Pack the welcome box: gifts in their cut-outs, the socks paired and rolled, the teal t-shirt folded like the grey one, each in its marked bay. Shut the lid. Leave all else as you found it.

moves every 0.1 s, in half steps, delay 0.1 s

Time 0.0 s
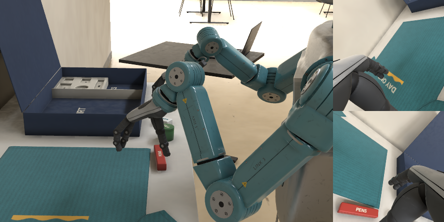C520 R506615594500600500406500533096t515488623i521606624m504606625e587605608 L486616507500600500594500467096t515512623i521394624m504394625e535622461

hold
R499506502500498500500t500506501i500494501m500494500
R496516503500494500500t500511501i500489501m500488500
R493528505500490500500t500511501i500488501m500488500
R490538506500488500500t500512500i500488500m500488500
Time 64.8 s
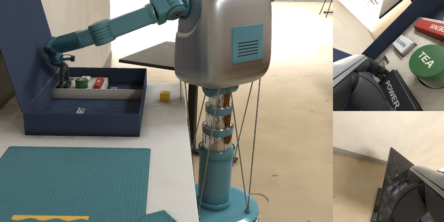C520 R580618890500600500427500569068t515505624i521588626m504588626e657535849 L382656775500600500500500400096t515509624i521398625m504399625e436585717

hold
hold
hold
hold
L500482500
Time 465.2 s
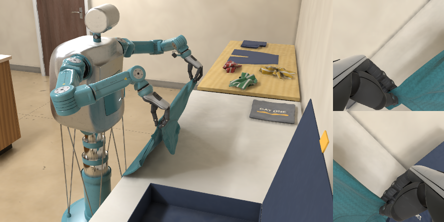C523 R492655576497600501596504471001t511536625i521550625m504553627e406620549 L537655724497600501404496529002t511465625i522450626m505446626e481625793

hold
hold
hold
hold
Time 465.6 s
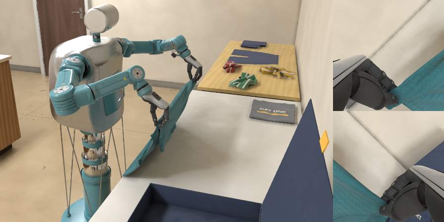C523 R492654576497600501596503471001t511536625i521550625m504553627e406620549 L536654724497600501404497529002t511465625i522450626m505446626e481625793

hold
hold
hold
hold
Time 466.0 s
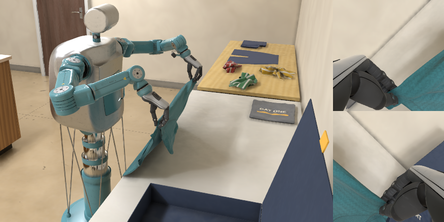C523 R492654576497600501596503471001t511536625i521550625m504553627e406620549 L537654724497600501404497529002t511465625i522450626m505446626e481625793

R506510499 L508510500
R517520497 L517520497
R526532495 L527532495
R532538494 L534540495
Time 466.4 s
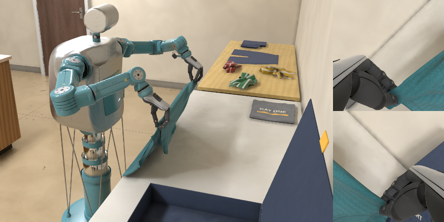C523 R493656576497600501596503471001t511536625i521550625m504553627e407621549 L538656724497600501404497529002t511465625i522450626m505446626e481626793

R536542495 L538542493
R536544495 L538542493
R534544493 L538544495
R532544492 L536544493
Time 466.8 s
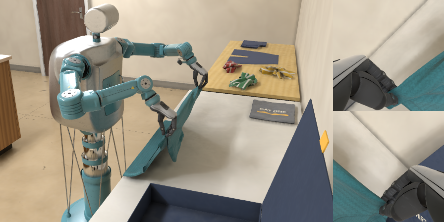C523 R500665575496600501596504471001t511536625i521550625m504553627e412625551 L546665723497600501404496529002t511465625i522450626m505446626e484630789

R532544494500498498500 L534546493500498498500
R530546492 L534546493
R528546491498500498500 L533546490498500498500
R528546491498500498500 L533546490
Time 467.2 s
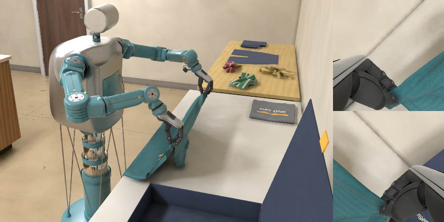C523 R507675573497600501596503472001t511536625i521550625m504553627e417630553 L553675721497600501404497528002t511465625i522450626m505446626e486634785

R528546491 L532548492498500498500
R528548491500500498500 L532546492
R528548491 L531548490500500498500
R526548491498500498500e520514512 L531546490501500496500
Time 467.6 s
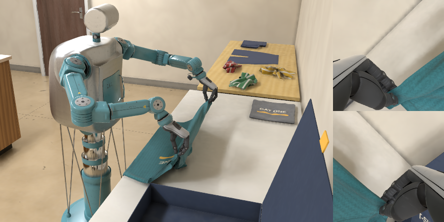C523 R514685571498600501596502472001t511536625i521550625m504553627e421634555 L560685719498600500404498528002t511465625i522450626m505446626e488639780

R528546491499500496500 L530548492
R528544491499500496500 L532548492498500498500
R526548493499500496500 L530548492499500496500
R526548491 L530546492499500496500e508514471
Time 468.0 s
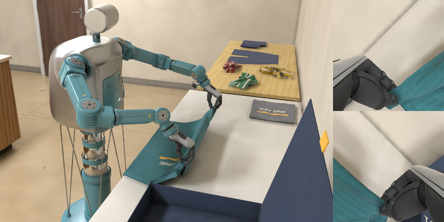C523 R520695570500600500596500472001t511536625i521550625m504553627e426638559 L567695717500600500404500528002t511465625i522450626m505446626e490643774

R526550491499500496500 L530546492499500496500e508512469
R528548493499500496500 L530546492499500494500
R526550493497500495500 L528550491499500494500
R524548493497500495500 L528548491499500496500
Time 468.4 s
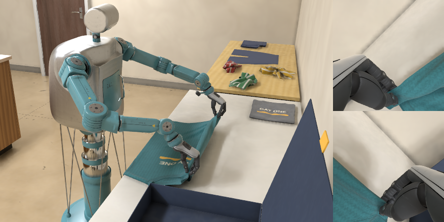C523 R525706568503600500596497472001t511536625i521550625m504553627e430643563 L574706715503600499404503528002t511465625i522450626m505446626e492647767

R520544494499500496500 L526544493499500496500
R515538495499500496500 L522538494499500496500
R511528494 L515530495
R509520498498500498500 L511520496500500498500
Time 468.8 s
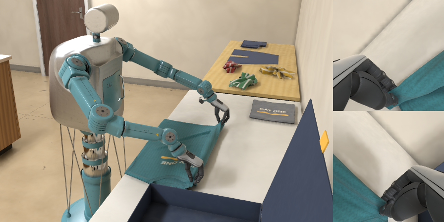C523 R530715567505600498596494472001t511536625i521550625m504553627e434648568 L579715714506600498404506528002t511465625i522450626m505446626e493650758

L506510499
L502504500500500498500
hold
hold
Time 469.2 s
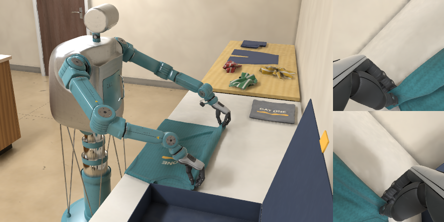C523 R531718566507600498596493472001t511536625i521550625m504553627e436649570 L581718713507600498404507528002t511465625i522450626m505446626e494651755

hold
hold
R500502500
L498502500
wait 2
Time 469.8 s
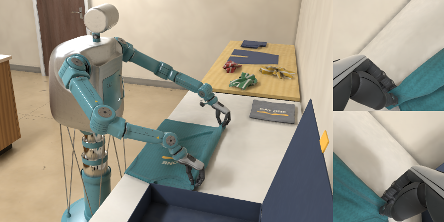C523 R531718566507600498596493472001t511536625i521550625m504553627e436649570 L581718713507600498404507528002t511465625i522450626m505446626e493651755

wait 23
Rt507530487i499484492m501486492 Lt507468486i497520490m500511494
Rt505517493i500495497m500496496 Lt506481493i498508496m500502497
Rt504496499i501514501m500513500 Lt504503498i499488500m500488499
Rt504483500i501519501m499517499 Lt504515499i500479500m500482499
Rt503480501i500523500m500515499 L502500500t504518500i500479500m500484500
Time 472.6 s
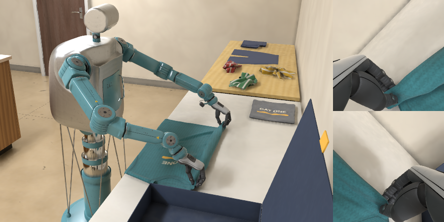C523 R531718566507600498596493472007t514536623i521557625m504559627e436649570 L580718713507600498404507528009t513465624i521444626m504439625e493651755

Rm500512499 Lt502516500i500483499m500489500
Rt500494500i500507500 L500500500t501506500i500493499m500496500
Rt500499500i500501500 Lt500501500i500498500
Rt500501500i500499500 Li500501500
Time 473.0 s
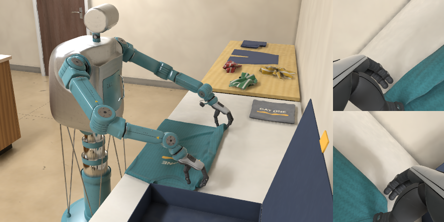C523 R531718566507600498596493472041t515518624i521575625m504574626e436649570 L581718713507600498404507528042t516482624i521425625m504425625e493651755

hold
Li500501500
R500500498
R502500498 L502500498
R504498499 L504500499
R504498499 L505498497
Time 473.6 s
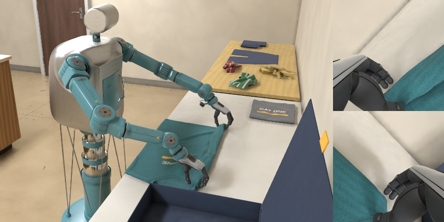C523 R531718566507600498596493472040t515519624i521575625m504575626e436649570 L581718713507600498404507528041t515481624i521426625m504425625e494651755

R506498499 L507496497
R506498499 L507496497
R507496497 L507496497
R507494497 L506494499
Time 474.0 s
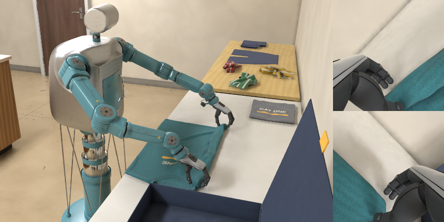C523 R533718566506600498596493472040t515519624i521575625m504575626e437649571 L582718713507600498404507528041t515481624i521426625m504425625e494651753

R506490499 L506490499
R504484499 L504484499
R504472499 L502474498
R500460500 L500460500
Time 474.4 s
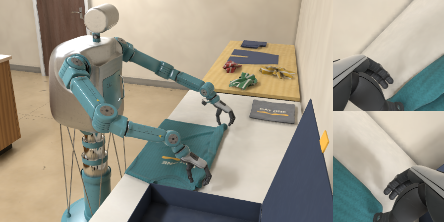C523 R534715565506600498596493472040t515519624i521575625m504575626e438648571 L583715712507600498404507528041t515481624i521426625m504425625e495650753

R493446503 L493446503
R483434505e476468467 L483434505
R465430509502500502500 L465430511500500502500
R446434516503500505500 L448432516501500504500e485472573
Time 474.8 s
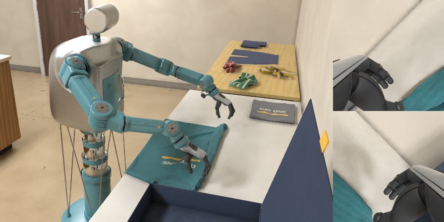C523 R531703566507600497596493472040t515519624i521575625m504575626e435643566 L581703713507600498404507528041t515481624i521426625m504425625e495647760

R426442522503500505500 L428442522501500506500
R413454525501500504500 L413454525501500506500
R405470528501500506500 L403472527501500506500
R400486531503500507500 L400486529501500506500
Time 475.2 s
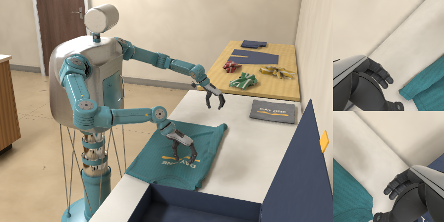C523 R518692570504600498596495472040t515519625i521575625m504575626e422637557 L567692717505600499404505528041t515481624i521426625m504425625e490642776

R400498531503500507500 L400500531501500506500
R402506529e435478481 L402506529501500506500
R409512526 L409510526
R422514523502500502500 L422514523
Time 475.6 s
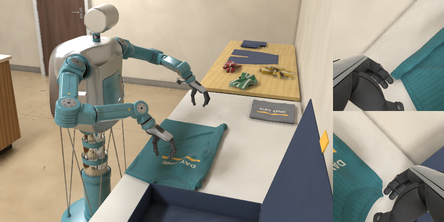C523 R494691577501600499596499471040t515519625i521575625m504575626e407633551 L544691724501600500404501528041t515481624i521426625m504425625e480639790

R443510517 L442512517
R465506511 L463508511
R483504505 L485504505
L496502501
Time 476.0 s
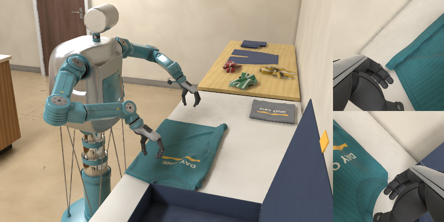C523 R483692580500600500596500471040t515519625i521575625m504575626e398631550 L533693727501600500404501528041t515481624i521426625m504425625e473636797

hold
hold
R498510502 L491510502
R493520503 L483520505
R489534506 L470534506
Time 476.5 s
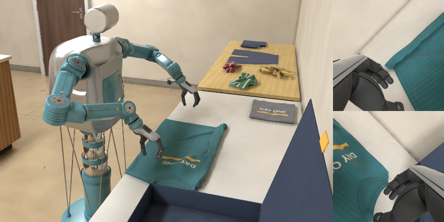C523 R483693580500600500596500471040t515519625i521575625m504575626e398631550 L532693728500600500404500528041t515481624i521426625m504425625e472635798

R484542507500498498500 L462542509
R484546507 L457546512500500498500
R484546507498500498500 L455548511
R484548509 L457548510
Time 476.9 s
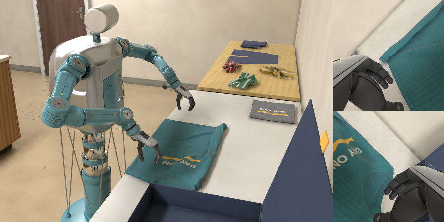C523 R480701582501600500596499472040t515519624i521575625m504575626e396633550 L525702729501600500404501528041t515481624i521426625m504425625e468636800

R484548509 L459546510498500498500
R486542507 L462542509
R487536505500500498500 L466536507e491502504
R491526504 L474526505
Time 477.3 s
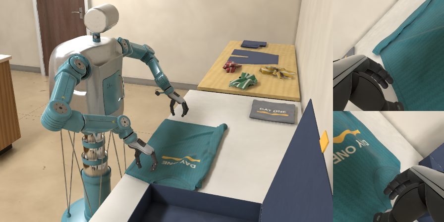C523 R477711583502600499596498472040t515519624i521575625m504575626e396637551 L516711731503600499404503528041t515481624i521426625m504425625e464638802

R493520503 L483518505
L491510502
L498504502
R500500500
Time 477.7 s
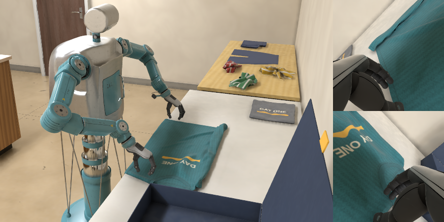C523 R475716584502600500596498472040t515519625i521575625m504575626e395639552 L512716732502600499404503528041t515481624i521426625m504425625e463638802

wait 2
R498502502 L505502497
R498504502 L511506494
R495508503 L518508491
R493512503 L520510492
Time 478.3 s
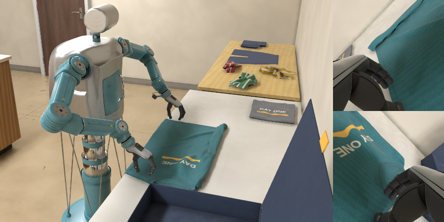C523 R475716584502600500596498472040t515519625i521575625m504575626e395639552 L513716732502600499404503528041t515481624i521426625m504425625e464639802

R493514503 L520514490
R495516503 L518516491500500498500
R495516503 L513516495
R498516502498500498500 L509516498
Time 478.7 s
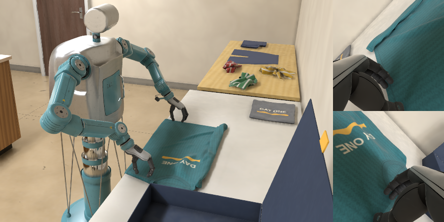C523 R474719585502600500596498472040t515519625i521575625m504575626e395641553 L517719730503600499404503528041t515481624i521426625m504425625e466642799

R498514500 L504514499
R500512500500500500500e506500499 L500510498
R500506500 L500506500
Lt500499500
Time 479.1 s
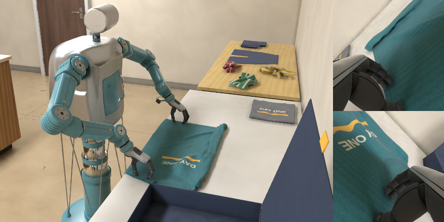C523 R474721585503600499596497472040t515519624i521575625m504575626e395642553 L518722729503600499404503528041t515481624i521426625m504425625e466644798

hold
hold
Rt500505500i500495500m500494500 Lt500495500i500505500m500505500
hold
Rm500494500 Li500505500m500505500
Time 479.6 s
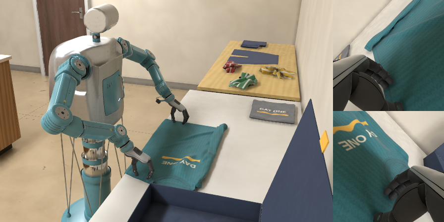C523 R473721585503600499596497472037t515521624i521572625m504572626e396641553 L518722729503600499404503528037t514480624i521428625m504428625e466644798

Rt500505500i500495500m500494500 Lt501496500i500505500m500505500
Rm500494500 Lt501496500i500505500m500505500
Rt500505500i500495500m500494500 Li500505500m500505500
Rt500505500i500495500m500494499 Lt500496500i500505500m500505500
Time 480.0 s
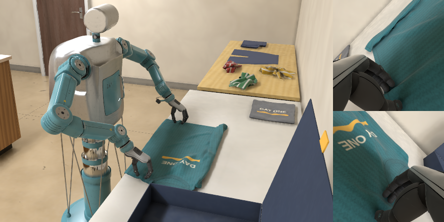C523 R473721585503600499596497472027t515524625i521567625m504566626e396641553 L518722729503600499404503528029t515477624i521433625m504433625e466644798

Rt500505500i500495500m500494499 Lt500496500i500505500m500505500
Rt500505500i500495500m500494500 Lt500496500i500505500m500505500
Rt500505500i500495500m500495500 Lt500495500i500505500m500505500
Rt500506500i500495500m500495500 Li500505500m500505500
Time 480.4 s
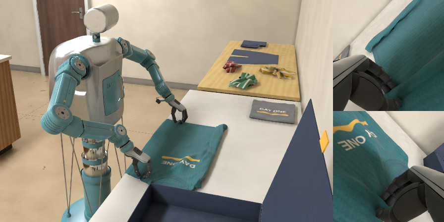C523 R473721585503600499596497472015t515529625i521561625m504558626e396641553 L518722729503600499404503528019t515473624i521440626m504440625e466644798

Rt500506500i500495500m500494500 Lt500495500i500506500m500505500
Rt500506500i500495500m500495500 Lt500495500i500506500m500505500
Rt500506500i500494500m500494500 Lt500495500i500506500m500505500
Rt500507500i500494500m500494500 Lt500494500i500507499m500505500
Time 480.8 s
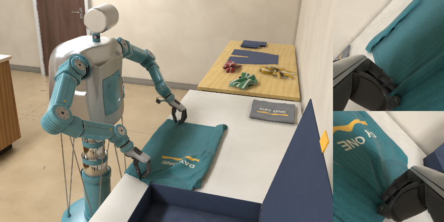C523 R474721585503600499596497472004t515535625i521555626m504552626e396641553 L518722729503600499404503528009t515469625i521445626m504445626e466644798

Rt500508499i500493499 Lt500494500i500508498m500506500
Rt500506499i500495499m500497499 Lt501493499m500506499
Rt501518494i499489496m501493496 Lt501493498i500505498m500503498
Rt503528489i498483493m501489494 Lt502481494i498512495m500506496
Rt504535484i497478490m501487493 Lt503472489i497518492m501509495
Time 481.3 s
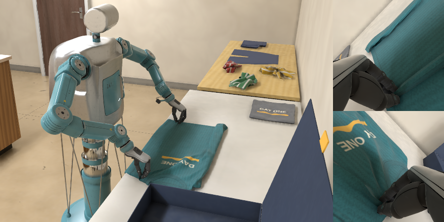C523 R474721585503600499596497472000t515536626i521552626m504550627e396641553 L518721729503600499404503528002t514467625i522450625m504450626e466644798

R500506500 L502506500t504469487i497521490m501511495
R502506498t504535484 L506506501
R506506499 L506506499m499511494
R509506498 L508506500t504468486
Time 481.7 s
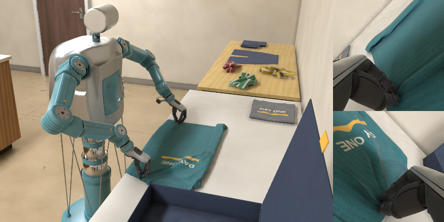C523 R474721585503600499596497472000t516536626i522550626m508550627e396641553 L519722729503600499404503528000t515466625i521452625m506450626e466645798

R509506498 L510506500
R509506496 L511506498t504468486
R511506496 L511506498
R511506496 L511506498
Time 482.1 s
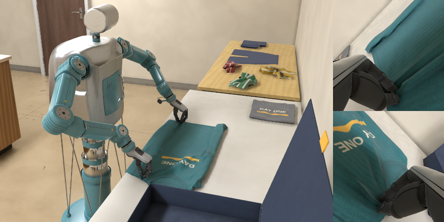C523 R475721585503600499596497472000t516536626i522550626m508550627e397642553 L520722729503600499404503528000t514465625i521452625m502451625e467645797

R509506496 L509506498m503510495
R509506498 L509506498
R509506498 L508506500
R507506497 L506506499
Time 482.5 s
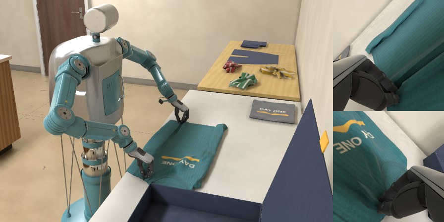C523 R477721584503600499596497472000t516536626i522550626m508550627e398642553 L522722728503600499404503528000t514466625i521452625m502452625e468646796

L504506499
R502506498
hold
hold
hold
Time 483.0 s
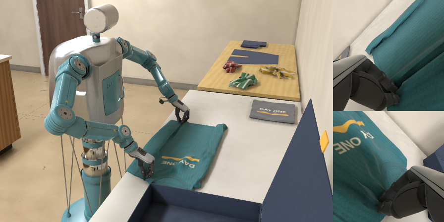C523 R478721584503600499596497472000t516536626i522550626m508550627e398643553 L523722728503600499404503528000t514466625i521452625m502452625e468646796

hold
hold
R507498497 L506496501
R511486496498500498500 L511486498498500498500
R520472494499500496500 L517472495499500496500t504468486
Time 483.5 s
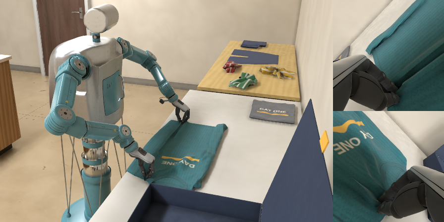C523 R479721583503600499596497472000t516536626i522550626m508550627e398642553 L524721728503600499404503528000t514465625i521452625m502452625e468646796

R524460493499500496500 L519460496499500496500
R526456491499500496500 L524454495499500496500
R526456491499500496500 L526456495499500496500
R528456491499500494500 L526458493499500494500
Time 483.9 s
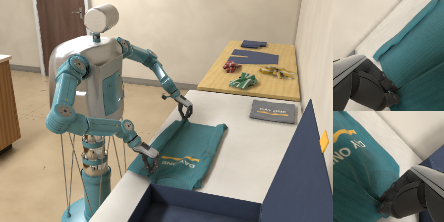C523 R484712582506600498596493472000t516536626i522550626m508550627e399640553 L528712727506600498404507528000t515465625i521452625m502452625e469643796

R528458491497500493500 L526458493497500493500
R529460489497500493500 L528458491497500493500e513484498
R531460490497500493500 L528460493497500493500
R531460490497500493500 L530460494498500491500
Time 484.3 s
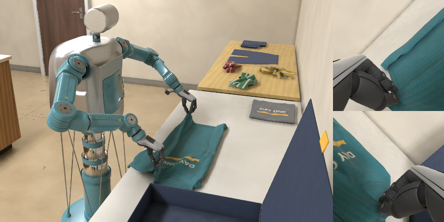C523 R490703580511599497595488472000t516536626i522550626m508550627e401638552 L534703725511599497405512528000t515465625i521452625m502452625e471641796

R531460490498500491500 L528462493498500491500
R528464491500500492500 L526464493497500493500
R524470493499500494500 L524470493499500496500
R518478493499500496500 L518478493499500496500
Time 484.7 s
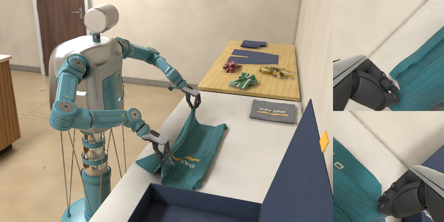C523 R496696578516599496595483472000t516536626i522550626m508550627e402637552 L540696724516599495405517528000t515465625i521452625m502452625e473639796

R513484497498500498500 L511484496
L506490499
L502496500500500498500
R500500500 L500500500
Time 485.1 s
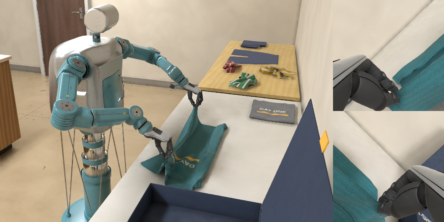C523 R499692577518598495594481473000t516536626i522550626m508550627e404636552 L542693723518598495406519527000t515465625i521452625m502452625e474638795

hold
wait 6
R509490496498500498500 L511490498498500498500
R522476494499500494500 L520476494499500496500
R535462491498500491500e516488499 L532462492497500493500
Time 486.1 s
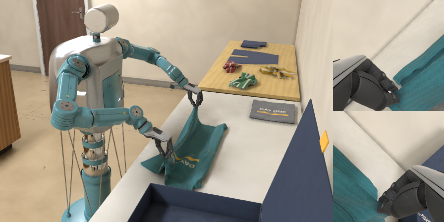C523 R500692577519598494594481473000t516536626i522550626m508550627e404636552 L543692723519598494406520527000t515465625i521452625m502452625e474639795

R541454488498500489500 L541454490498500491500
R546448485496500489500 L543448488496500489500
R546448485496500489500 L544448486497500487500
R546446485496500489500 L545446489497500487500
